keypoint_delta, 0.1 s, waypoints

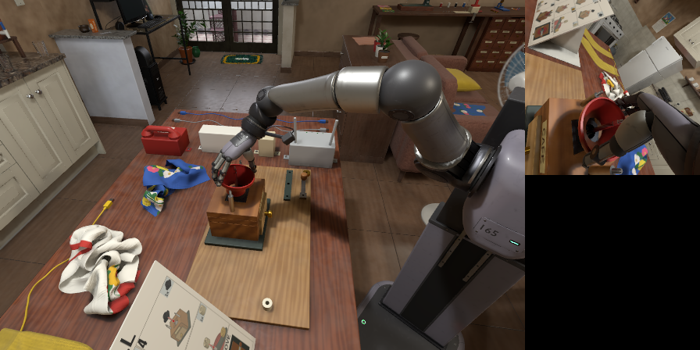R -72 450 528, -7 100 -3, -85 -7 -53, 81, tips 12 -12 103, 18 90 104, 3 89 105, -10 85 102. Base. Camera 1501, -1 65 76, 100 1 0

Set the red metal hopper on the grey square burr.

R502502499497499498507501504t498511502i499491502m501492501r500497501 B499500500
